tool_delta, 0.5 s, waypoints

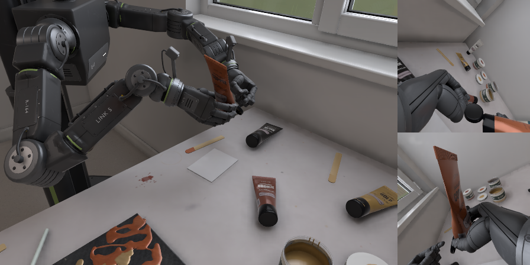R 69 316 621, 76 31 57, 54 18 -82, 34, tips 12 16 104, 18 61 105, 3 63 105, -11 61 102, -23 59 91. L 122 341 684, -14 18 -97, -89 -46 4, 0, tips 18 -37 68, 15 -40 104, 5 -36 63, -9 -34 55, -19 -33 50. Camera 536, 0 54 84, 100 -1 0

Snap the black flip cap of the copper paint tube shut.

R500500500500500500486t500527492i499486497m500491498r500495499l500500500 L471523543t500500500i500499500m500500500r500500500l500500500
